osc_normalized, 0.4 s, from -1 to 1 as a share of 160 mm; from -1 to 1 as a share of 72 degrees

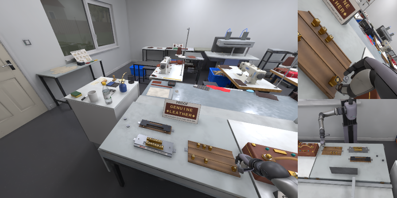R 399 -482 54, 0 0 -100, 95 -31 0, 13, tips 13 21 105, 13 58 106, 5 37 62, -8 33 55. Base. Camera 138 -3 672, 83 0 -56, 0 -100 0

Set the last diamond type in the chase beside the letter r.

[0.007, 0.007, -0.072, 0.000, 0.000, 0.003, 0.91, -0.002, 0.035, 0.000, 0.004, -0.050, 0.001, 0.000, 0.000, 0.000, 0.000, 0.000, 0.000, 0.000, 0.000, 0.000]
